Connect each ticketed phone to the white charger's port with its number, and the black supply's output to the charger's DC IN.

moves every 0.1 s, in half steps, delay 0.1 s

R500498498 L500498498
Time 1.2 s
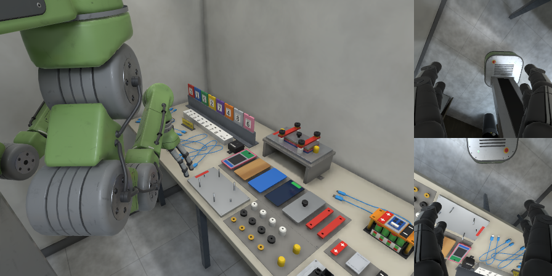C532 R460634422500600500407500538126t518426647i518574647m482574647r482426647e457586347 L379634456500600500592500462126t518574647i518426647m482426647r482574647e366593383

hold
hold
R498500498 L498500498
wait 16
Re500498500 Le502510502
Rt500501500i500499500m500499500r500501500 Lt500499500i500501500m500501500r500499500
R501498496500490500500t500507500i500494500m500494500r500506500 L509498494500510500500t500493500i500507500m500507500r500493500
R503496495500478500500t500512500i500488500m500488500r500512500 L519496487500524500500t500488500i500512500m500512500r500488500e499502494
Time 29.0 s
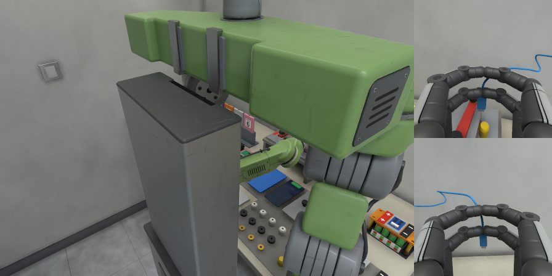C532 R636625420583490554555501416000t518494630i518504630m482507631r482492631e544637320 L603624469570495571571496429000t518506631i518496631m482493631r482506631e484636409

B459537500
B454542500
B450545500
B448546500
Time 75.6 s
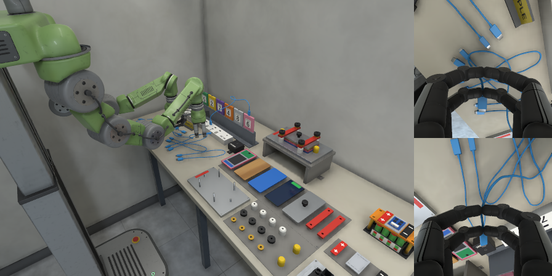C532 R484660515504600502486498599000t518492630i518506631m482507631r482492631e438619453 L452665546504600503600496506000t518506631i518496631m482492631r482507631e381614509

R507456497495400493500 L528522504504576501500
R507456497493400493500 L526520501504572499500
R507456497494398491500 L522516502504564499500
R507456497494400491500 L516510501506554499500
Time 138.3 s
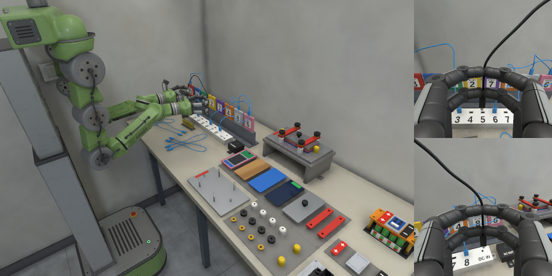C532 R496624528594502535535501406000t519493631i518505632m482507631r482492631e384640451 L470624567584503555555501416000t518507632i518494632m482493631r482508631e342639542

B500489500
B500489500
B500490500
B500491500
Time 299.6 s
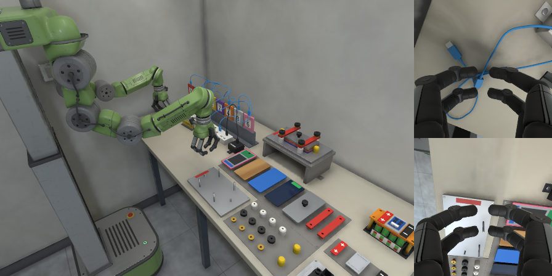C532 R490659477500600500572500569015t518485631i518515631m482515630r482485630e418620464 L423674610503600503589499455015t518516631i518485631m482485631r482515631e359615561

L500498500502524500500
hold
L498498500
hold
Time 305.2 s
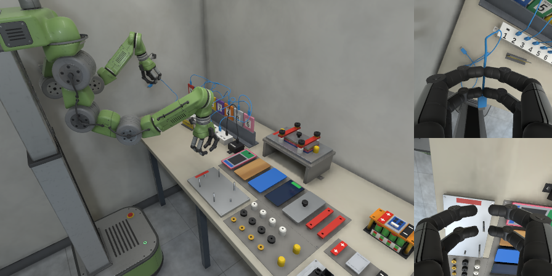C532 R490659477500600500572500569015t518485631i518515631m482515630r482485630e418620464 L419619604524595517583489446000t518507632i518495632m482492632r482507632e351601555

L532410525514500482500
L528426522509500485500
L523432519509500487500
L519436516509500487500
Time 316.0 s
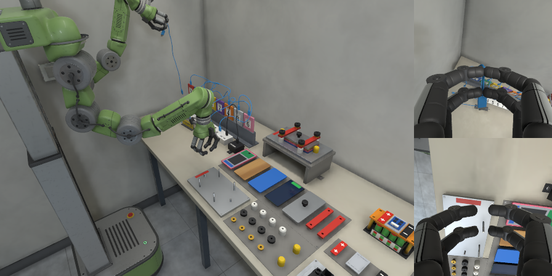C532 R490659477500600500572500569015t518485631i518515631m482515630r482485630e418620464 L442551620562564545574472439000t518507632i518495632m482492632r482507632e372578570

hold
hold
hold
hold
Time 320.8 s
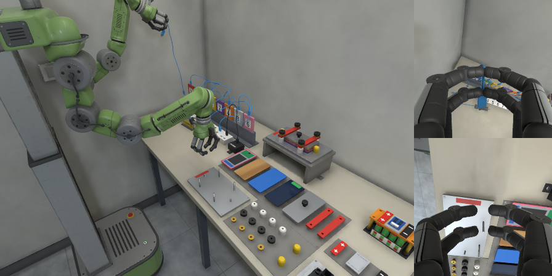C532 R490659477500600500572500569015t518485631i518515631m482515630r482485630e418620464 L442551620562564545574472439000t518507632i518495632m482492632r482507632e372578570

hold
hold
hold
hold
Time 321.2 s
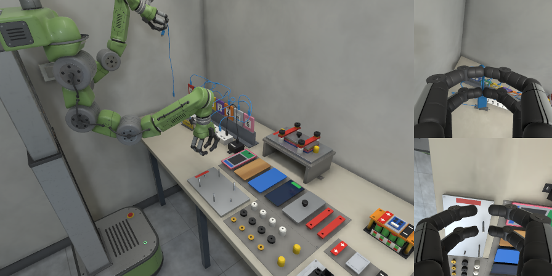C532 R490659477500600500572500569015t518485631i518515631m482515630r482485630e418620464 L442551620562564545574472439000t518507632i518495632m482492632r482507632e372578570

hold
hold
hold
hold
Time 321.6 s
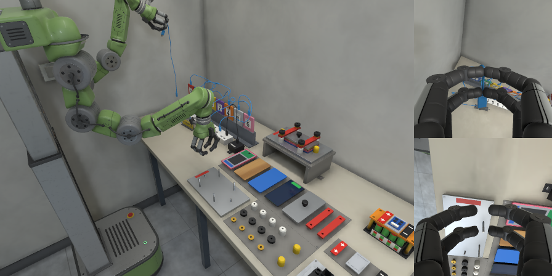C532 R490659477500600500572500569015t518485631i518515631m482515630r482485630e418620464 L442551620562564545574472439000t518507632i518495632m482492632r482507632e372578570

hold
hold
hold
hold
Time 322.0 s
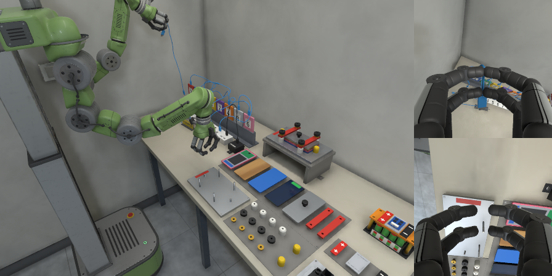C532 R490659477500600500572500569015t518485631i518515631m482515630r482485630e418620464 L442551620562564545574472439000t518507632i518495632m482492632r482507632e372578570

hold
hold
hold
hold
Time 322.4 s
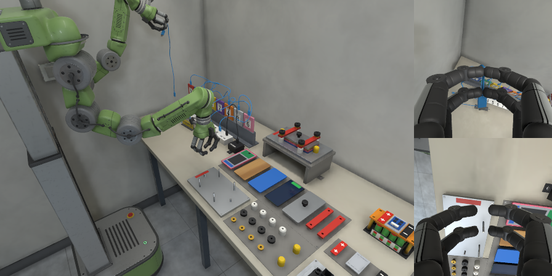C532 R490659477500600500572500569015t518485631i518515631m482515630r482485630e418620464 L442551620562564545574472439000t518507632i518495632m482492632r482507632e372578570

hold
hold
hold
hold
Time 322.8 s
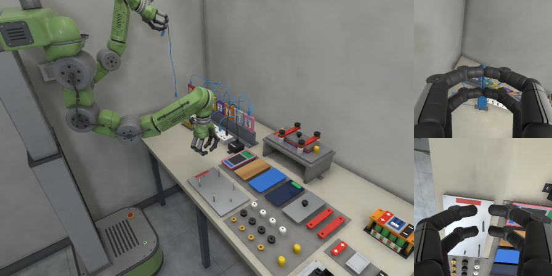C532 R490659477500600500572500569015t518485631i518515631m482515630r482485630e418620464 L442551620562564545574472439000t518507632i518495632m482492632r482507632e372578570

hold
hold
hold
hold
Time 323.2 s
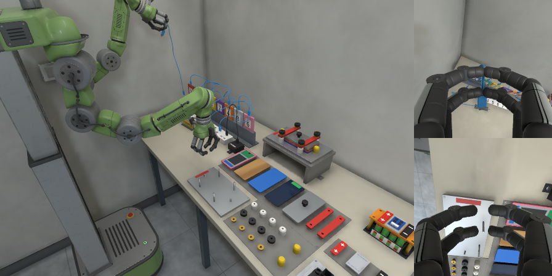C532 R490659477500600500572500569015t518485631i518515631m482515630r482485630e418620464 L442551620562564545574472439000t518507632i518495632m482492632r482507632e372578570

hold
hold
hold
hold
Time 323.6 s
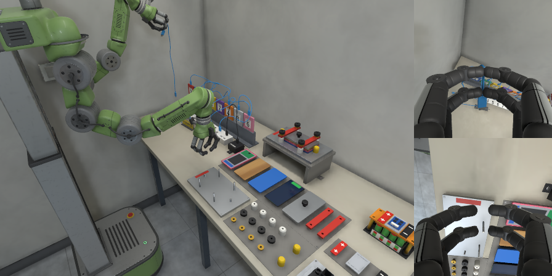C532 R490659477500600500572500569015t518485631i518515631m482515630r482485630e418620464 L442551620562564545574472439000t518507632i518495632m482492632r482507632e372578570

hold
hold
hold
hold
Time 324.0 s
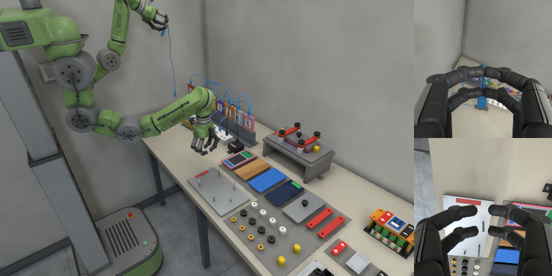C532 R490659477500600500572500569015t518485631i518515631m482515630r482485630e418620464 L442551620562564545574472439000t518507632i518495632m482492632r482507632e372578570

Rt500496500i500503500m500504500r500496500 L505502475493498494500
Rt500490500i500509500m500509500r500491500 L517506444484496489500
Rt500486501i500514500m500514500r500486500 L536510401471494480500
Rt500488501i500512500m500512500r500488500 L549512367460492476500
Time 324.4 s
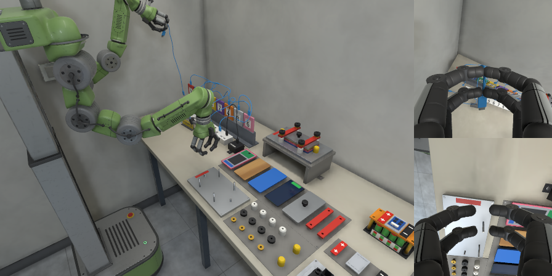C532 R490659478500600500572500569021t518481631i518518631m482518630r482481630e418620464 L443552615564564543574466442000t518507632i518495632m482492632r482507632e373580568

Rt500493501 L560516343449490478500
L565518331442488482500
Rt500500499e502498500 L565518328439486490500e549504440
L565518329439486498500e545490440
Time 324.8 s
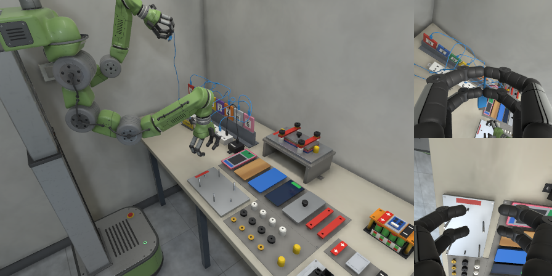C532 R490659477500600500572500569045t518469632i518530631m482530630r482470631e418620464 L455555585571565526570439463000t518507632i518495632m482492632r482507632e378583557

Re500498500 L567516330442486507500e541470437
Re502502500 L567516328442484513500e542458435
L565516328445480518500
L564518333451478521500
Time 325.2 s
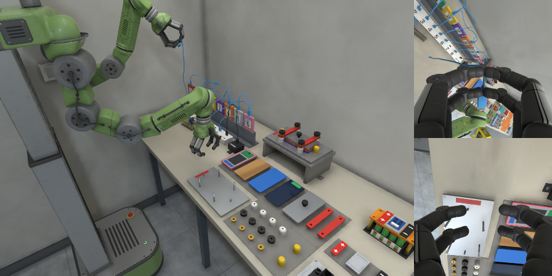C532 R490659477500600500572500569045t518470631i518530631m482530630r482470631e418620464 L469559549567574506574433499000t518507632i518495632m482492632r482507632e387578543

L559526351458476524500
L549536377467474524500
L531554416474474525500
L515572458482474529500
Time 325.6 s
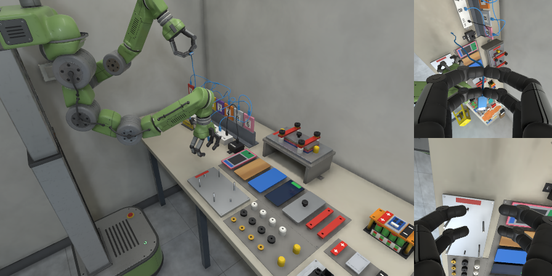C532 R491659477500600500572500569045t518470631i518530631m482530630r482470631e418620464 L481566517553584493582451530000t518507632i518495632m482492632r482507632e398571530

L502582490490476531500
L492582511494478529500
L474570527500486522500
L456556546503494515500
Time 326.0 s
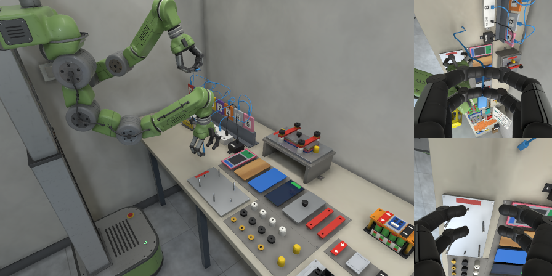C532 R490659477500600500572500569045t518470631i518530631m482530630r482470631e418620464 L483582512536593493583472548000t518507632i518495632m482492632r482507632e401572527

L436538563505502503500
L421530576507508495500
L416528583509510487500
L416528583509510485500
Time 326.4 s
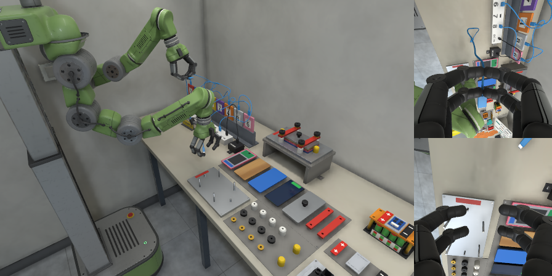C532 R491659477500600500572500569045t518470631i518530631m482530630r482470631e418620464 L472592524532595497584474548000t518507632i518495632m482492632r482507632e392580533

L418530581511510486500
L421534580512510490500
R497500505 L423538578513510495500e417544526
R494500517 L425544579513506498500
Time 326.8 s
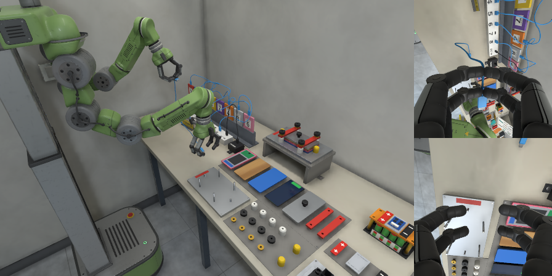C532 R490659477500600500572500569045t518470631i518530631m482530630r482470631e418620464 L456598540541591500583462540000t518507632i518495632m482492632r482507632e374594540

R485500544 L425550577509502504500
R477502573 L428558573509498508500
R471506602e494502529 L433564568506494511500
R467508622e498504538 L440570565503492515500
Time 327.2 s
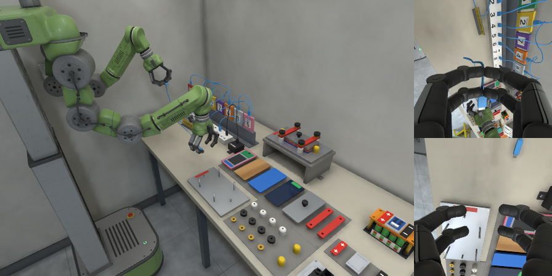C532 R488660486500600500572500569045t518470631i518530631m482530630r482470631e417620467 L441608556541591505584460536000t518507632i518495632m482492632r482507632e359602544

R464510629e500504543 L450580555498486522500
R462512629 L461590543493480525500
R465518622 L474594529488472528500
R470526608 L482594519488472528500
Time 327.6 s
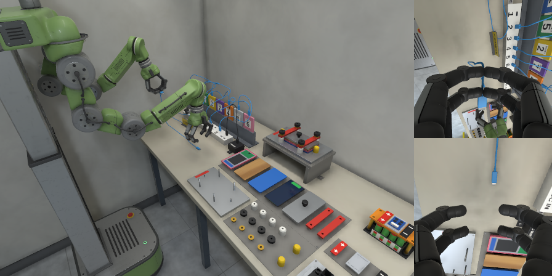C532 R482662511500600499572501569045t518470631i518530631m482530630r482470631e417621475 L431624567528596507585472545000t518507632i518495632m482492632r482507632e352608546

R478526581 L487574512491476525500
R483522552 L491550506493484517500
R491512523 L495522503496492507500
hold
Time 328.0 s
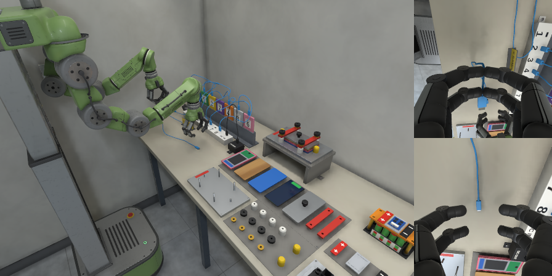C532 R477667529500600499572501569045t518470631i518530631m482530630r482470631e418623483 L428640570510599503579490560000t518507632i518495632m482492632r482507632e354610548

hold
hold
R498500498
hold
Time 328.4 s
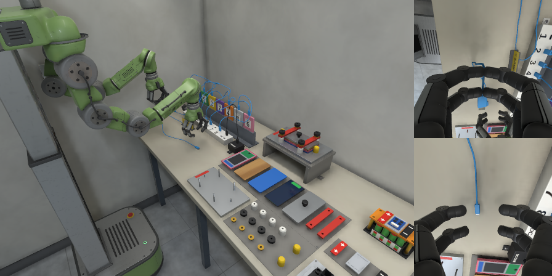C532 R477668530500600500572500569045t518470631i518530631m482530630r482470631e418623483 L428641570509600503579491561000t518507632i518495632m482492632r482507632e355610548

hold
hold
R498498498
hold
hold
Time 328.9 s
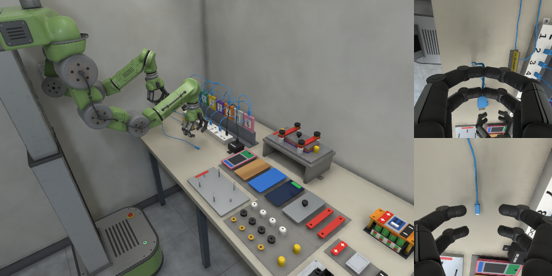C532 R477668530500600500572500569045t518470631i518530631m482530630r482470631e418623483 L428641571509600503579491561000t518507632i518495632m482492632r482507632e355610548

L500500500
R494508501t500507500i500494500m500495500r500506500
R485522501t500512500i500489500m500489500r500511500
R477536503t500512500i500488500m500488500r500512500
R471546504500502500500t500508500i500490500m500489500r500511500
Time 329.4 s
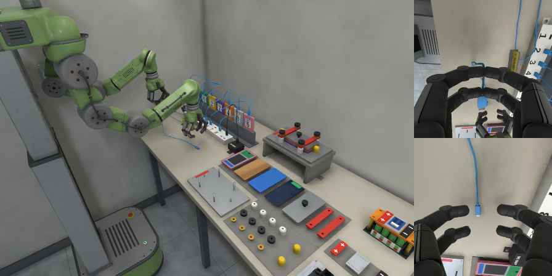C532 R476670530500600500572500569034t518476631i518526631m482526630r482474631e417624483 L428641571509600503579491561000t518507632i518495632m482492632r482507632e355610548

R473542505t500505500i500495500m500495500r500505500
R483528503t500495500i500499500m500499500r500501500
R494516501t500497499i500495498m500495498r500505498
R498512500t500499500i500498500m500498500r500502500
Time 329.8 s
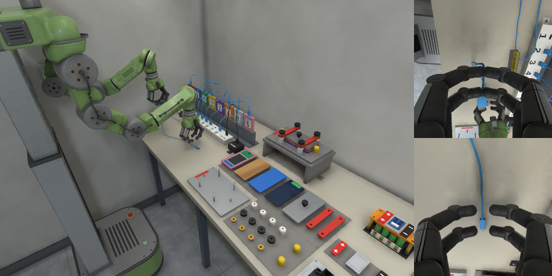C532 R471678531500600500573500568018t518483631i518517631m482517630r482483631e414628481 L428641571509600503579491561000t518507632i518495632m482492632r482507632e355610548

R498510498t500502499i500498499r500502499
R498510498t500505498i500494498m500495498r500505498
R498508500t500501500i500499500m500499500r500501500
R498510500t500503499i500496498m500495498r500504498
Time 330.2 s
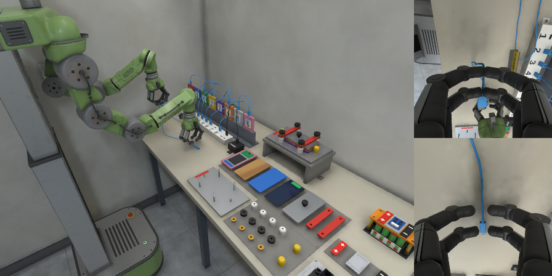C532 R471681531500600500573500568015t518483630i518513630m482514630r482486629e413628481 L428641571509600503579491561000t518507632i518495632m482492632r482507632e355610548

R498516500t500501502i500504502m500503502r500497502
R498522500t500501501
R498524500
R498522498
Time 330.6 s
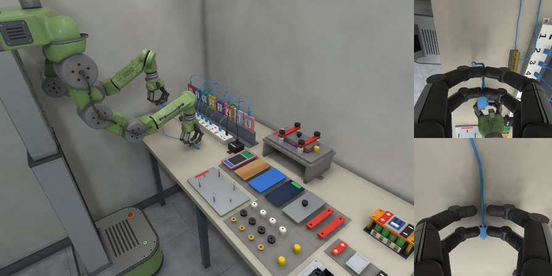C532 R471684531500600500573500568013t518485631i518514630m482513630r482487630e413629481 L428641571509600503579491561000t518507632i518495632m482492632r482507632e355610548

R498514498
hold
hold
hold
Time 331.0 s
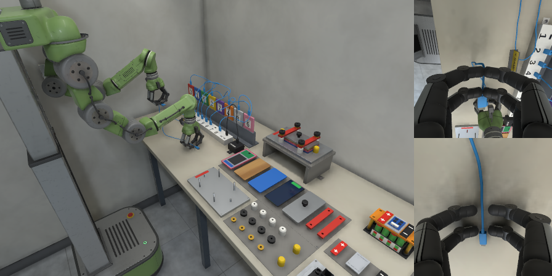C532 R471688531500600500573500568014t518485631i518515631m482515631r482485631e413630481 L428641571509600503579491561000t518507632i518495632m482492632r482507632e355610548

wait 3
R498498500
hold
hold
Rt500506500i500495500m500495500r500505500
hold
Rt500505500i500494500m500495500r500505500
Rt500504500i500494500m500494500r500505500
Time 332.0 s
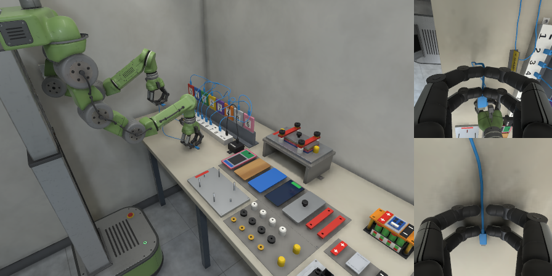C532 R471687531500600500573500568006t518490631i518511631m482511631r482489631e413630481 L428641571509600503579491561000t518507632i518495632m482492632r482507632e355610548

Rt500503500i500494500m500495500r500505500
Rt500503500i500495500m500495500r500505500
Rt500504500i500494499m500499499r500501499
Rt500505500i500494499
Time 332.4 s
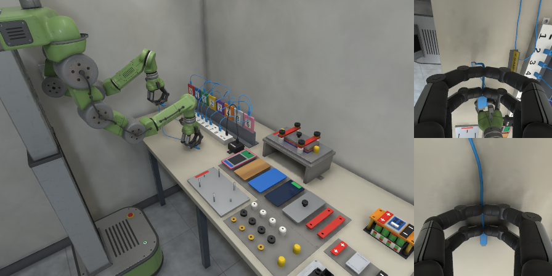C532 R471687531500600500573500568000t518493631i518506632m482508632r482492632e413630481 L428641571509600503579491561000t518507632i518495632m482492632r482507632e355610548

Le500494500
Rt500503497i500493496m500494497r500506497 L498500498
R500504500t500505495i500491493m500491495r500509495e502500500 L503508495e498494498
Ri500490493m500490495r500510495 L508518491e500502498
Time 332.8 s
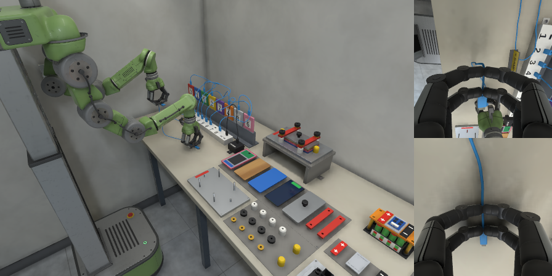C532 R471687531500600500573500568000t518493632i518506633m482508631r482492631e413629481 L428642570509600503579491561000t518507632i518495632m482492632r482507632e355609548

Rt500507496i500489493m500489495r500511495 L511526488
R498500498t500507496m500489494r500511494 L516534483
R498492498t500508495i500488492m500488493r500512493 L518540481
R498482498i500487491m500487492r500513492 L520542482
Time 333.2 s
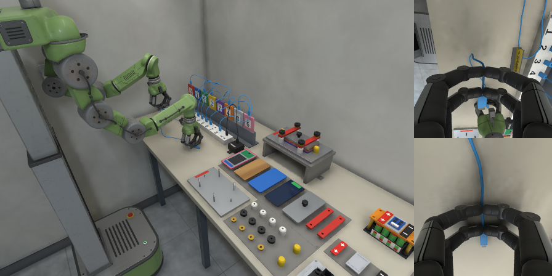C532 R471687531500600500573500568000t518493631i518506632m482507632r482492632e413630481 L431648568509600503579492561000t518507632i518495632m482492632r482507632e355611547

R500464500500498500500t500509494i500486490m500486491 L518540481
R498446500500492500500t500507495i500488492m500489493r500511493 L516540481500504498500
R498434500500478498500t500505497i500492495m500492496r500508496 L513536484500514498500m500515490
R498432502501458496500i500491494m500491495r500509495 L512530490502526500500
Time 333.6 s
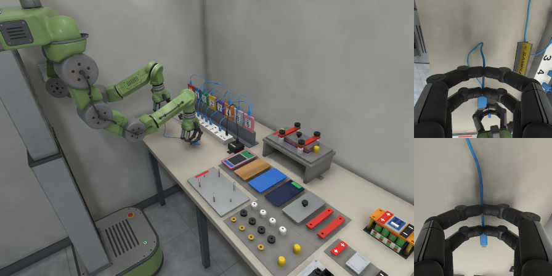C532 R471679531500600500570500571000t518493631i518506632m482507632r482492632e413629481 L435657564509600503580491559000t518507632i518495632m482492632r482507632e357616546

R496440501501434496500t500506496i500490493m500490494r500510494 L511522496504538501500
R498446502499414494500t500507495i500488492m500489493r500511493 L508518500504550501500
R498452502497404493500t500508494m500488492r500512492 L505518503506558501500
R498454502497402493500t500509494i500486490m500486491r500514491 L505516505506560499500
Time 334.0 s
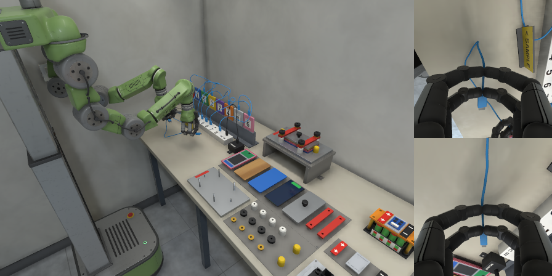C532 R471667531504600501528497596000t518493631i518506632m482507632r482492632e413625481 L437662564508600502594491533000t518507632i518495632m482492632r482507632e359617546

R496454501495402493500i500485490m500485491r500515491 L505514505506560499500
R496454501496402491500 L505514503504558501500
R498452502494400491500 L505514503506558501500
R498454502494402491500m500485490 L505516503506558501500
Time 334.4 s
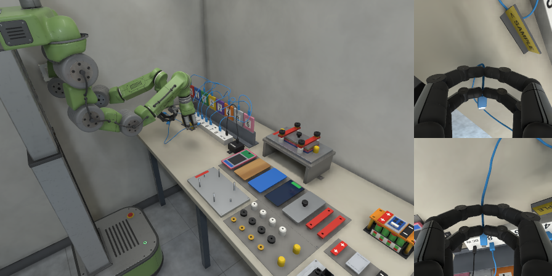C532 R471658532508600503460500592000t518493631i518506632m482507632r482492632e411621480 L439665565509600502599492491000t518507632i518495632m482492632r482507632e359617547

R497452504492402490500 L505516503506560501500
R495452503490400490500r500515490 L505514505506560501500
R496452501490400490500 L505514505506560501500
R496456501488402489500 L505514503504558501500
